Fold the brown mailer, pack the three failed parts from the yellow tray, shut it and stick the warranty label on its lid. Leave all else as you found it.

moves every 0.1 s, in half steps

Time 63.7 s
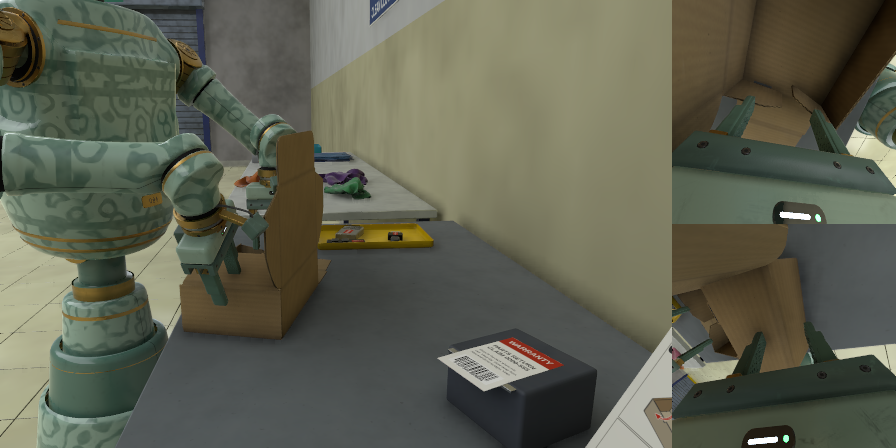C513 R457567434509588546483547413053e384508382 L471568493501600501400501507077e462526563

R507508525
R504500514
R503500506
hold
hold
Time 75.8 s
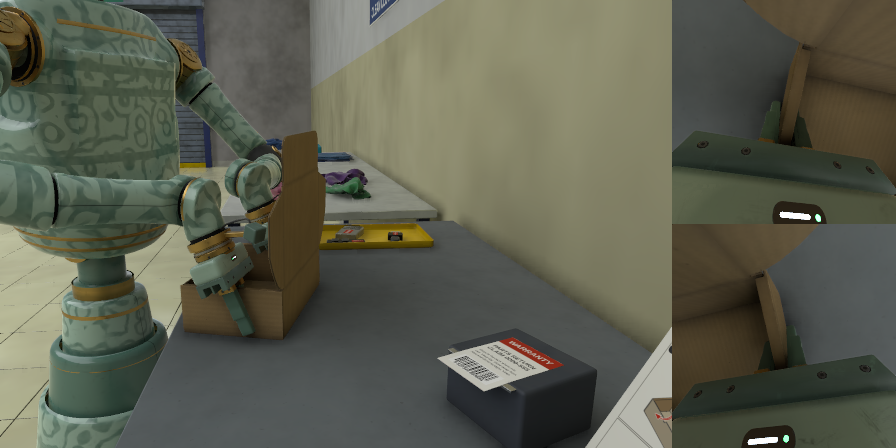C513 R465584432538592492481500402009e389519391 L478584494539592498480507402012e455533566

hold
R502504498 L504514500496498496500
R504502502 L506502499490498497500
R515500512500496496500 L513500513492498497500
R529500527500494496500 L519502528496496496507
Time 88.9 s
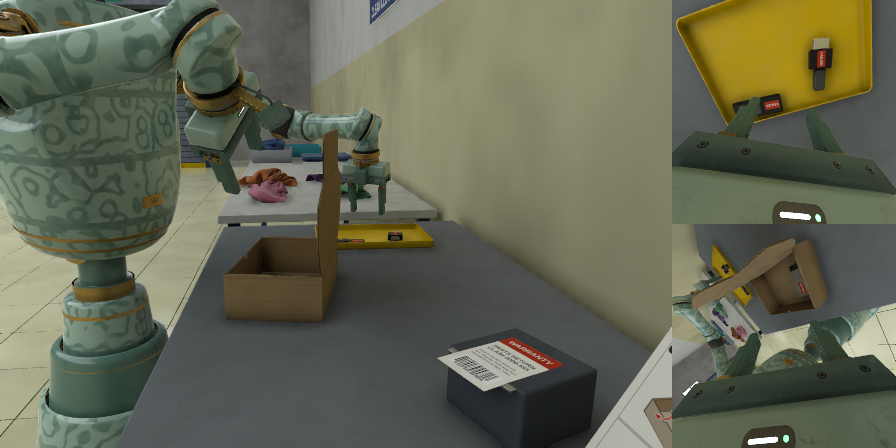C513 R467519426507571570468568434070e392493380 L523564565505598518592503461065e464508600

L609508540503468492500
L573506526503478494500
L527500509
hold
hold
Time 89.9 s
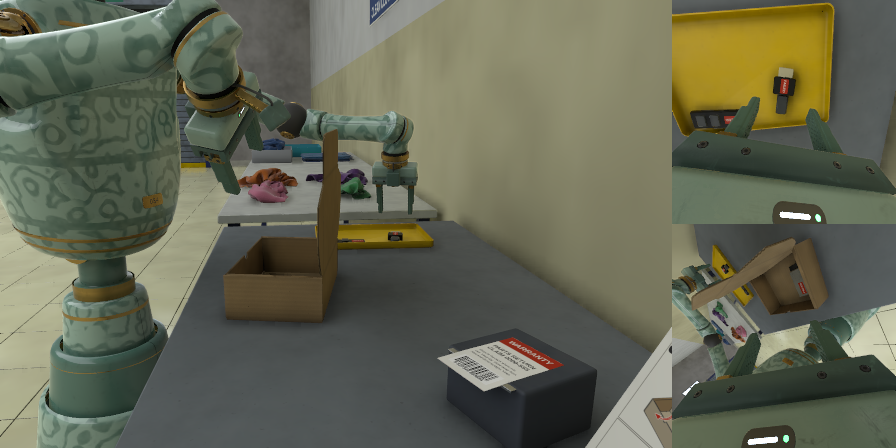C513 R467519426507571570468568434070e392493380 L538566571505598521597500477065e470507590

hold
L501530510500496500503
L504558518500492500504
L504562516500492500500
L504554514500494498500
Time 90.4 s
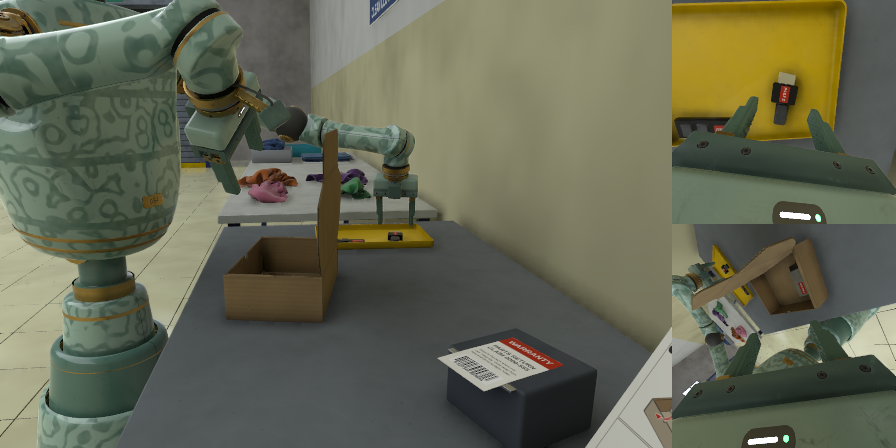C513 R467519426507571570468568434070e392493380 L539575574503598521598501481069e470510586

L501544512
L501536508
L500522504
hold
hold
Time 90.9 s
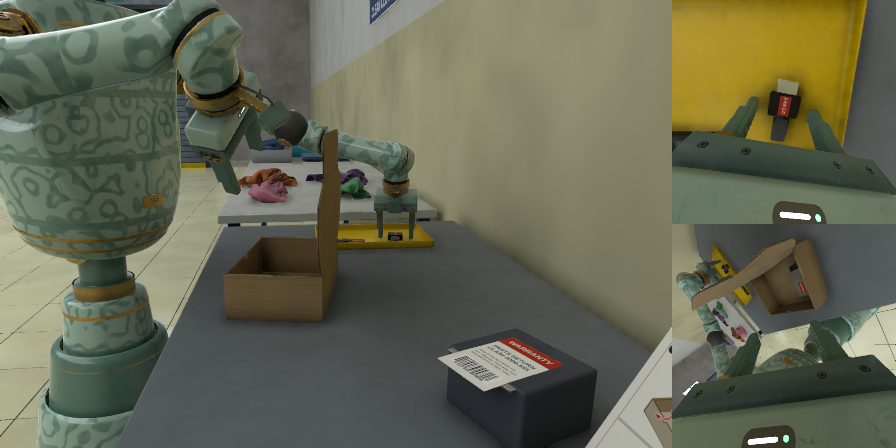C513 R467519426507571570468568434070e392493380 L539584575504598521598500482069e469512583

L498498502500500500460
L498498502500500500460
L500498500500500500460
L500500500500500500490
L498500500500500500490
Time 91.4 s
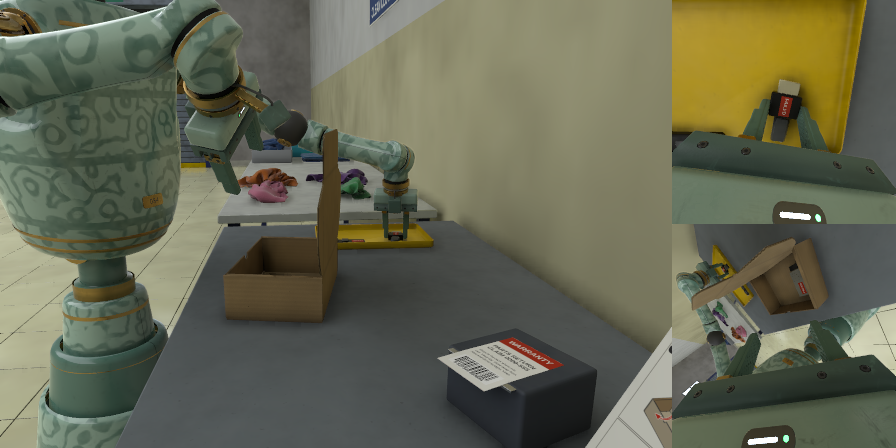C513 R467519426507571570468568434070e392493380 L539583576504598521598500482039e469512583

L498498500500500500490
hold
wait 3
L500500500
L500492498
L497454490
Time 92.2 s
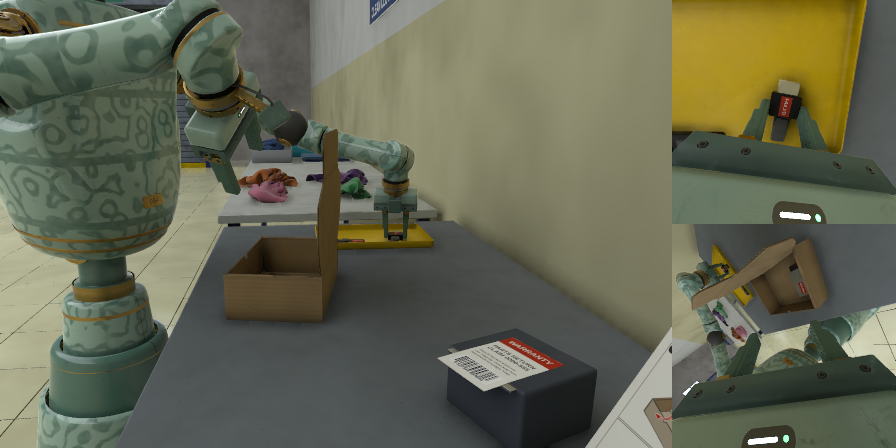C513 R467519426507571570468568434070e392493380 L539583575504598521598500482039e469512583

L490416481
L475410477498506502500
L459424474500514502500
L436446471500522502500
L414468467500530502500e471492564
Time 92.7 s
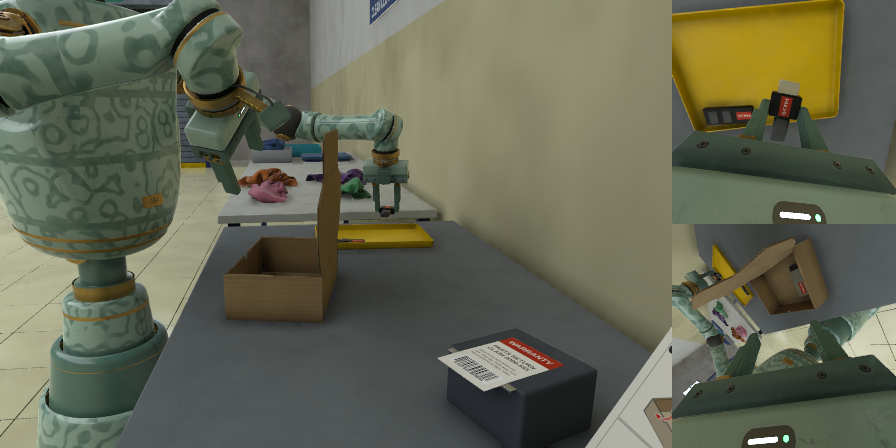C513 R467519426507571570468568434070e392493380 L530563568507598521596499472039e466509596

L398482465500536502500
L389490462500540504500
L389494460498542504500
L393496455498542502500
L404496446500540502500
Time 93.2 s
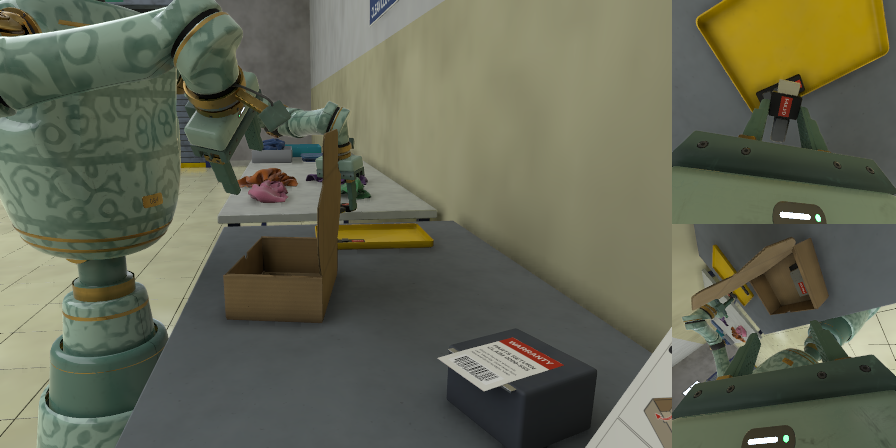C513 R467519426507571570468568434070e392493380 L503560557514598517579499439039e458507610

L420496432500540502500
L440496412500542502500
L457498398500542502500e527534433
L470498391500542502500e529536416
L475498386500542500500e528530408
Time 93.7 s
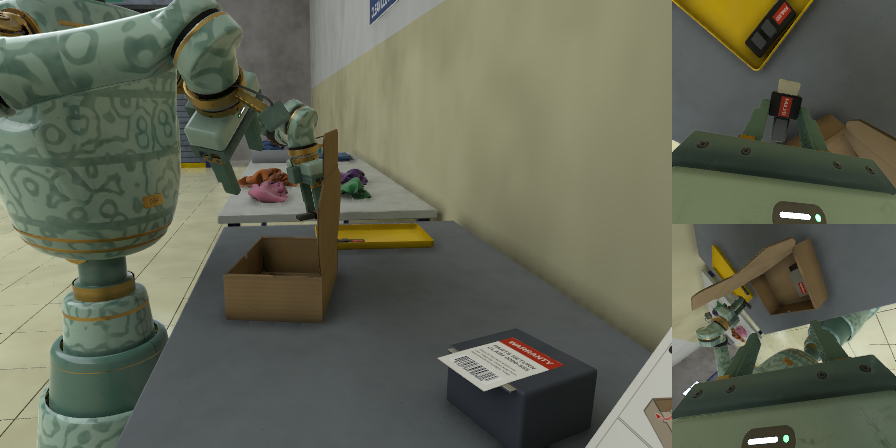C513 R467519426507571570468568434070e392493380 L488559533518598511550501413039e463514597

L477498382500540500500e524524403
L475500384498540500500e515522402
L477498382498542498500e509520402
L477498382498542498500e503518399
L477498386498540500500e495514402
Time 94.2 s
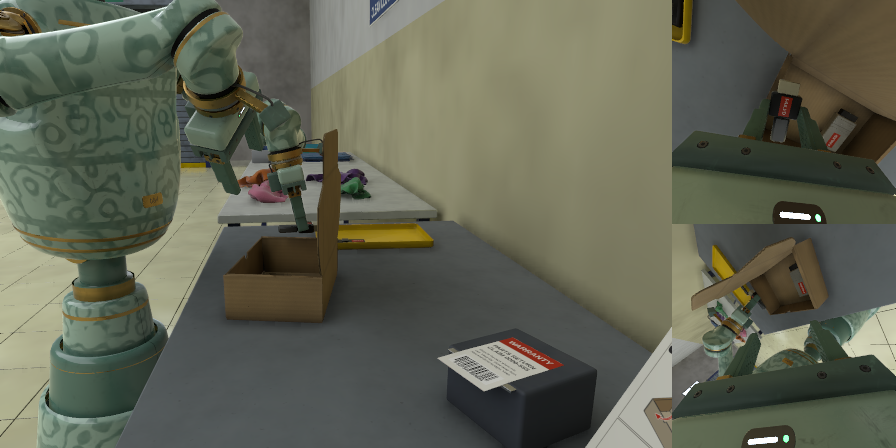C513 R467519426507571570468568434070e392493380 L482559500521598504513501401039e467519569

L478504392498538500500e486516409
L483526419498528500500
L489552453498516498500
L496574478498508498500
L500584496
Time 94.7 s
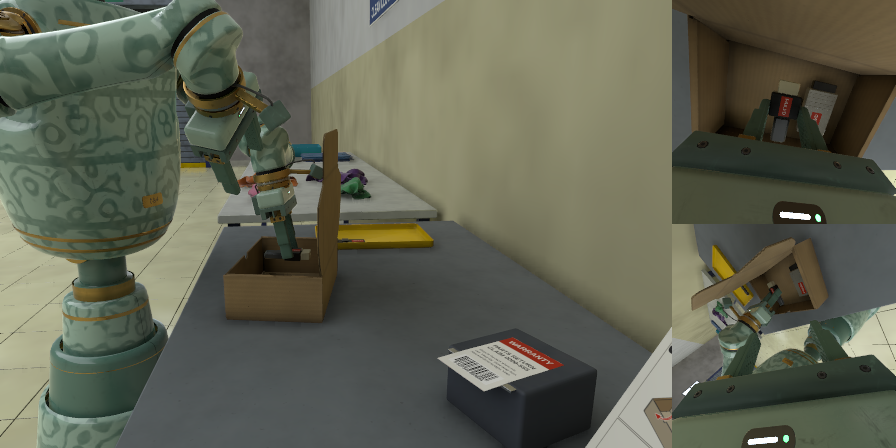C513 R467519426507571570468568434070e392493380 L478570481521598499490501401039e461526553

L500576502
L500562504
L500538504
L500520504
hold
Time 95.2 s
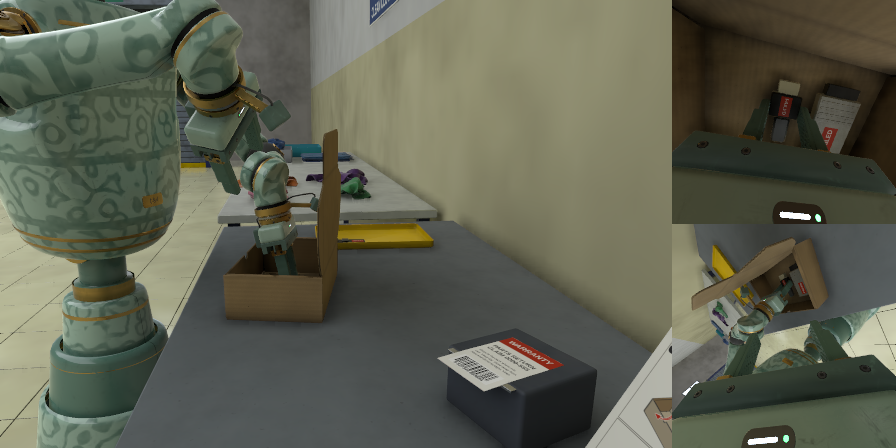C513 R467519426507571570468568434070e392493380 L478584481521598499490501401039e456530553

L500502502
hold
hold
L500502502500500500511
hold
hold
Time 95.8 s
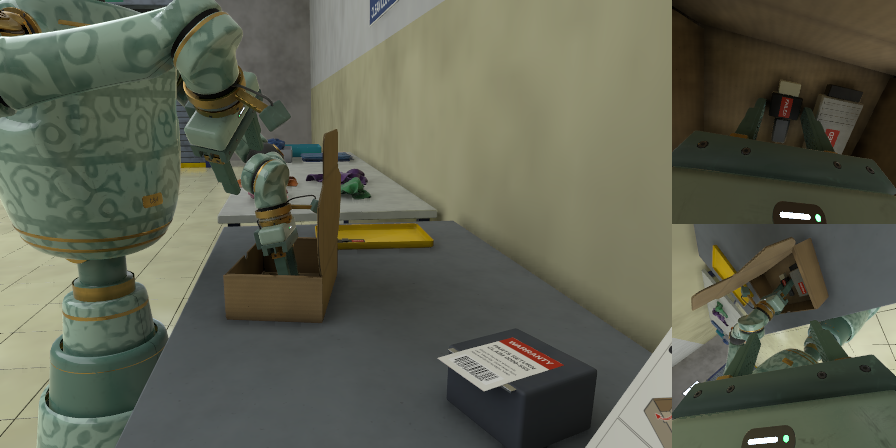C513 R467519426507571570468568434070e392493380 L478584481521598498490501401050e456531554

hold
L498480500
L498448500
L500420502
L501402506
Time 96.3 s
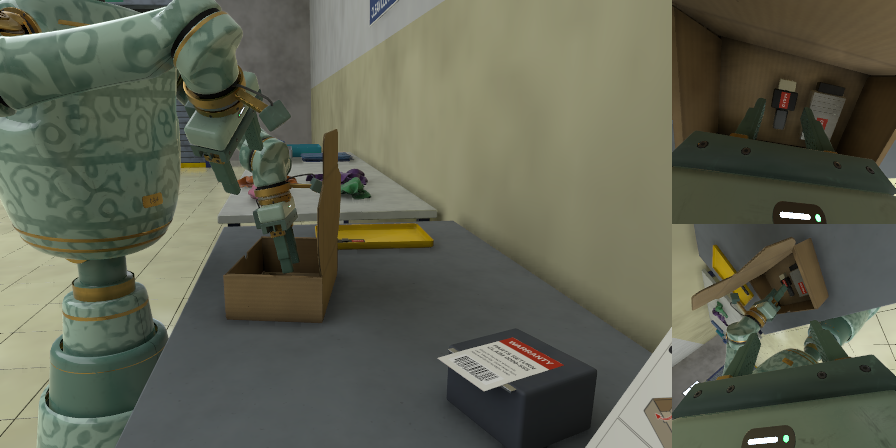C513 R467519426507571570468568434070e392493380 L478572482521598498490500401050e459528554

L501412526500498502500
L504440556501498506500
L507466586501496508500
L510486608501496508500
L511496618503496508500
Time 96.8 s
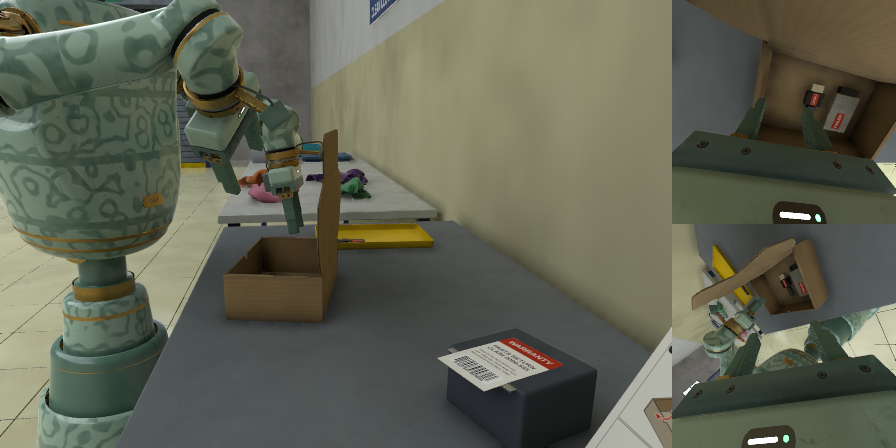C513 R467519426507571570468568434070e392493380 L480560502516599498492499400050e465522570

L511500618503494510500e488488608
L517502615501494510503e477488605
L524506612501496510500e473484600
L534510611501496508500e470482590
L546512604501496508500e470480576
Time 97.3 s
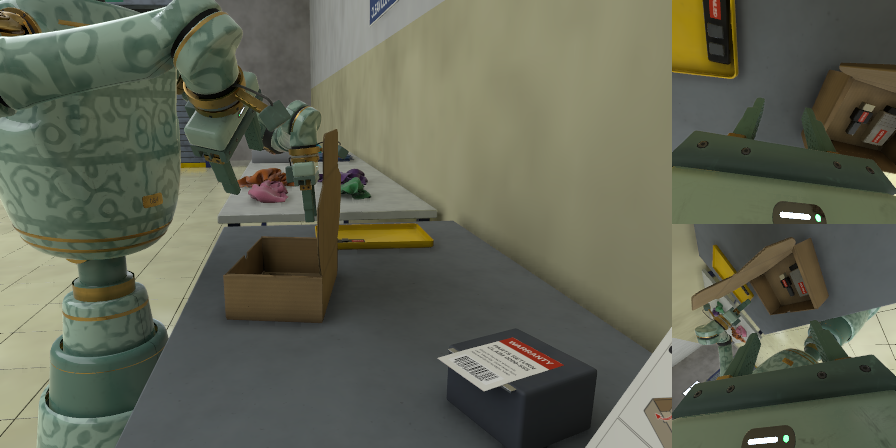C513 R467519426507571570468568434070e392493380 L487561533508600499497499400053e458518598

L553516599503494508500e474480559
L559518596503494508500e479482547
L563518596501496508500e482484538
L565518597501496508500e487486528
L548514575
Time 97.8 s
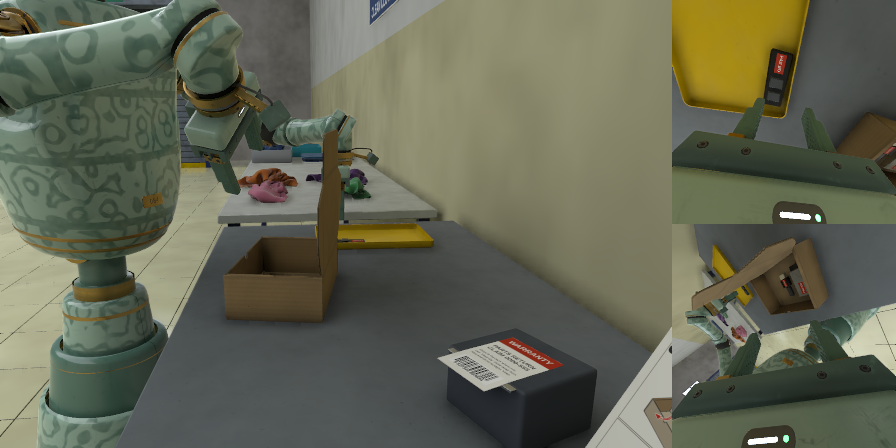C513 R467519426507571570468568434070e392493380 L503566559500600500501500400053e453513610

L522506534
L503500506
hold
L498500500500498500500
L502518498500500500466
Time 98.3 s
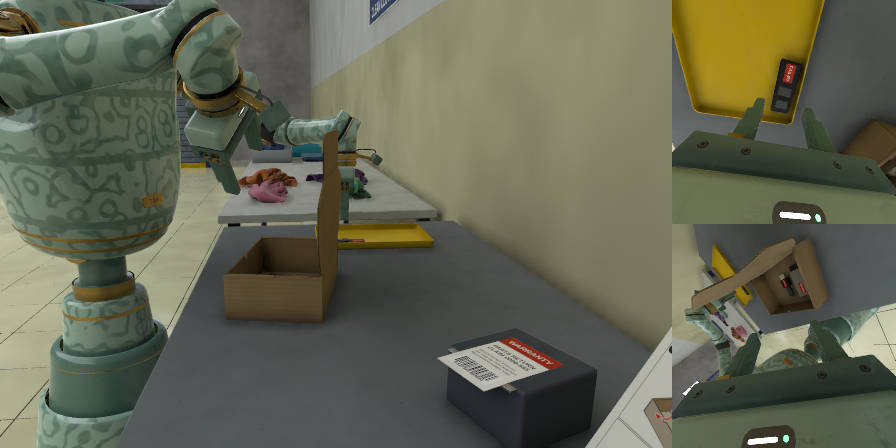C513 R467519426507571570468568434070e392493380 L505567561500600500502500400053e452513611

L504548496500502500500
L504562496500504500467
L502556498
L500538500
L500520498
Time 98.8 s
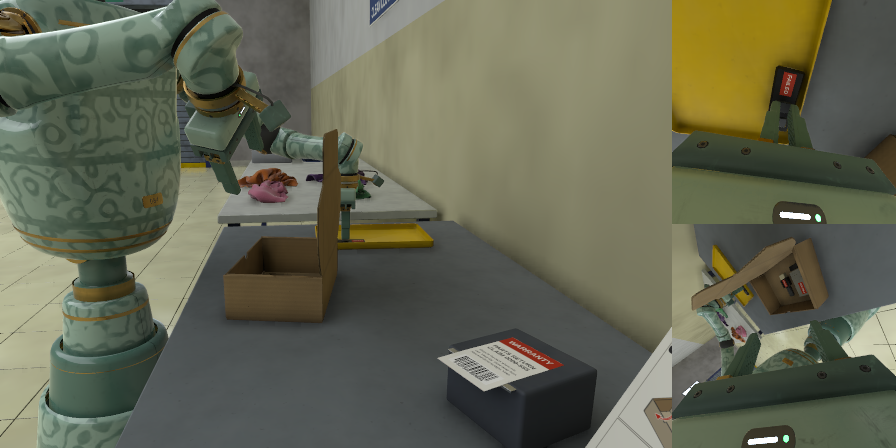C513 R467519426507571570468568434070e392493380 L505580561500600500500500400012e451519608

L500508500
hold
L498500500
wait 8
L498502502
hold
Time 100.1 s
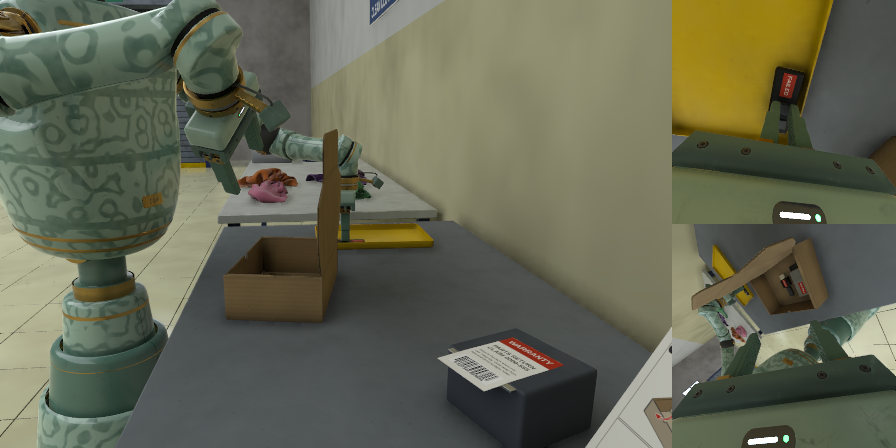C513 R467519426507571570468568434070e392493380 L505581561500600500500500400012e450519607

hold
L500502500
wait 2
L500502504
L501502510
L500502516
L500502516
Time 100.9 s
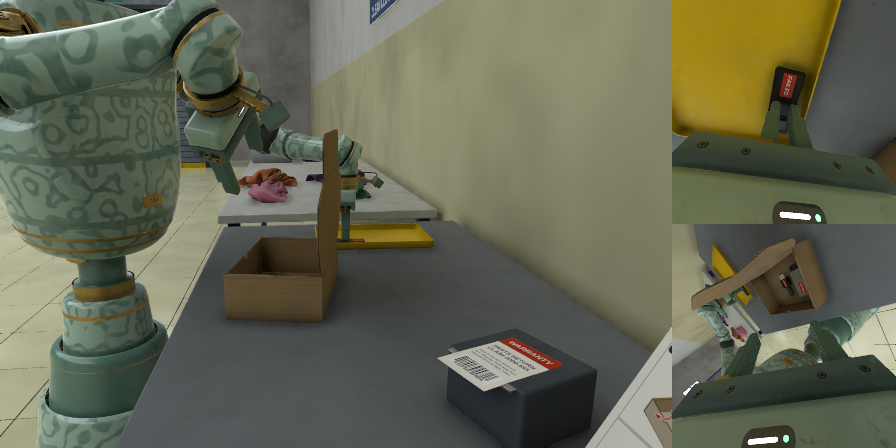C513 R467519426507571570468568434070e392493380 L505581563500600500500500400012e450519608

L502502516
L502502516
L499502512
L499502508
L500502504
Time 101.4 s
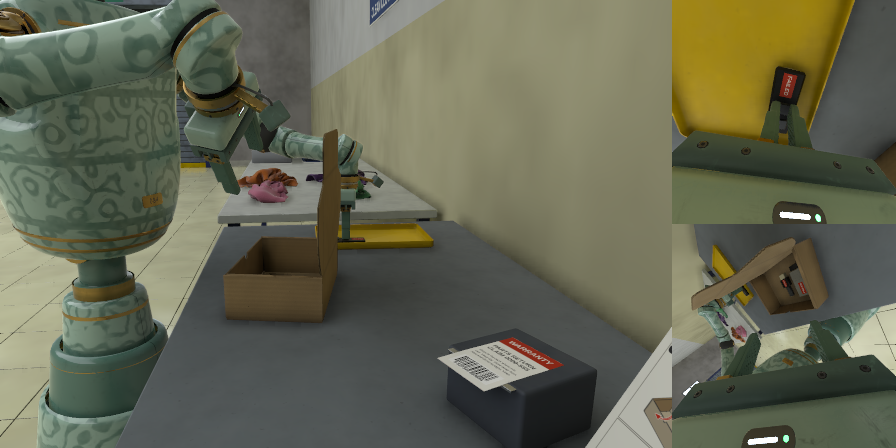C513 R467519426507571570468568434070e392493380 L506581566500600500500500400012e449518610

hold
hold
L500484504500500500521
L499466506500500500540
L499460508500500500535
L499466508
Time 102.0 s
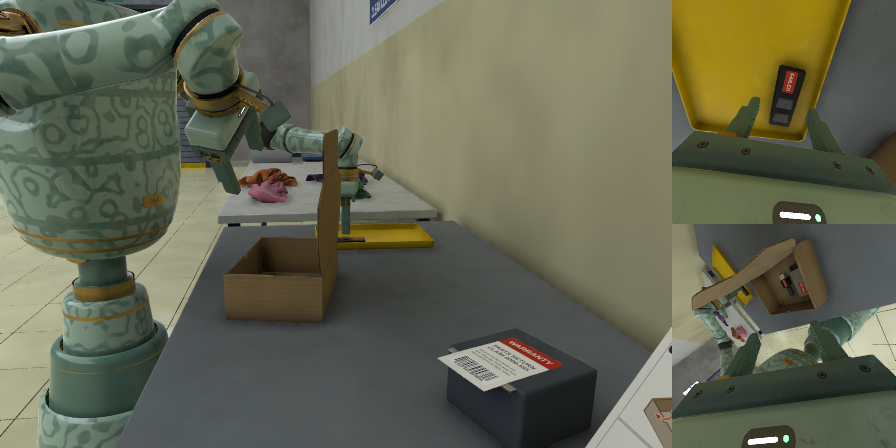C513 R467519426507571570468568434070e392493380 L506576567500600500500500400067e450515612

L501480506
hold
hold
hold
L498524498500500500493
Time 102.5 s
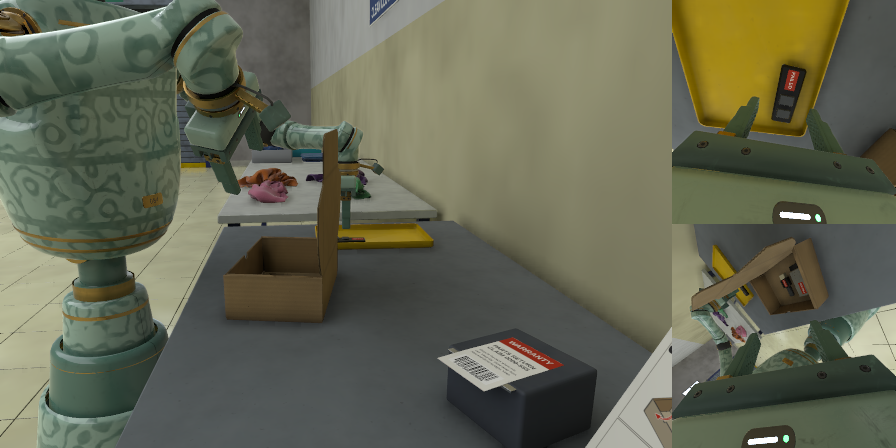C513 R467519426507571570468568434070e392493380 L506573567500600500500500400067e450514613

L498548496
L498552496
L500542498
L498524498
hold
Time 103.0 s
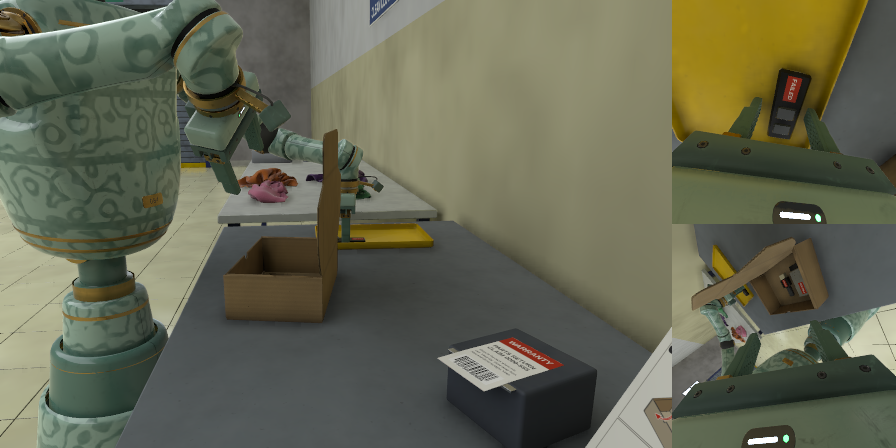C513 R467519426507571570468568434070e392493380 L506584567500600500500500400060e449519610

hold
L500498502500500500460
L500500502500500500460
L500500500500500500460
L498500500500500500490
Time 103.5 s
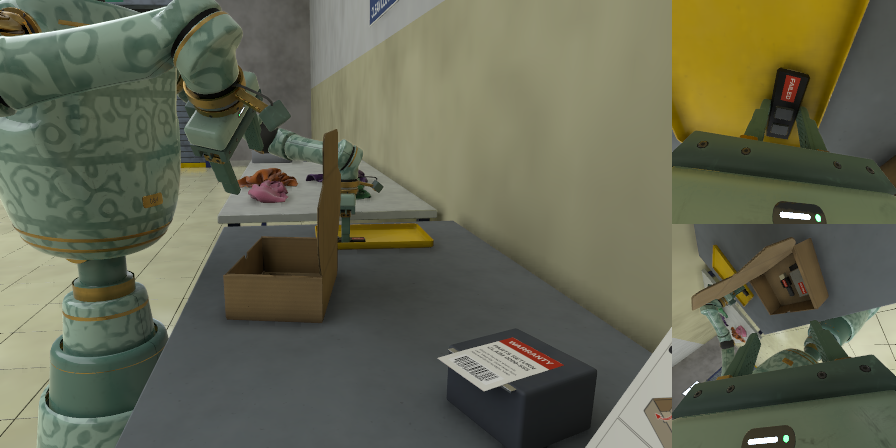C513 R467519426507571570468568434070e392493380 L506584567500600500500500400037e449519610

L498500500500500500490
L500500500500500500490
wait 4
L498452498
L495406494
L486402481
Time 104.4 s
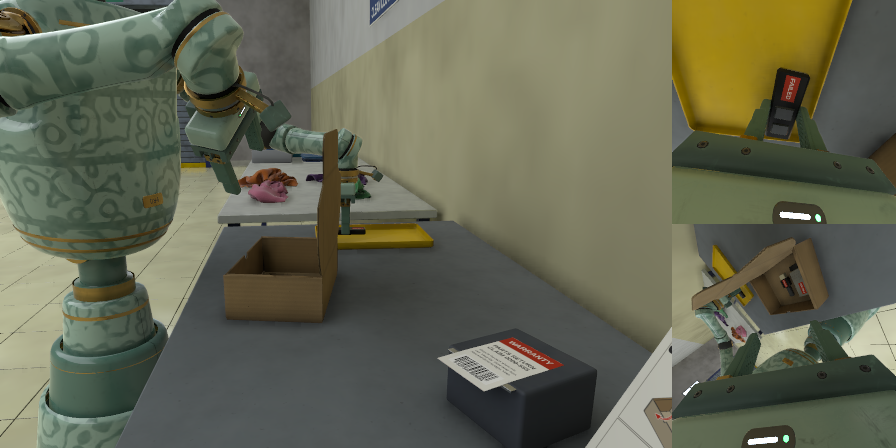C513 R467519426507571570468568434070e392493380 L505575566500600500500500400037e450514613

L474422463500502500500
L461448440
L449468419500504502500
L439482404500504502500e523520457
L437488398500504500500e524526447
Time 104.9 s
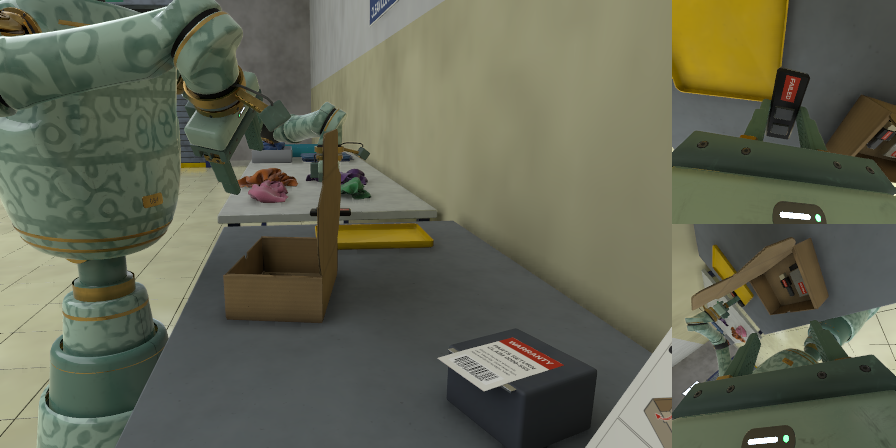C513 R467519426507571570468568434070e392493380 L494562548500600501497501400037e455513608

L438490394500504500500e531522436
L446492391498504502500e534518426
L456494388498506502500e535518412
L465496385e531514402
L475496384500504500500e527512394
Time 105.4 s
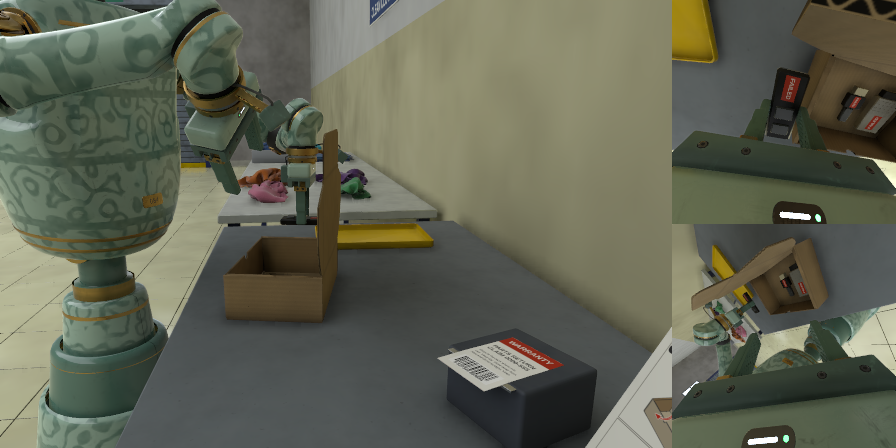C513 R467519426507571570468568434070e392493380 L481560517500600501493501400037e464518586

L482502387500504498500
L488524411498504498500
L493546440
L497570470
L499584492
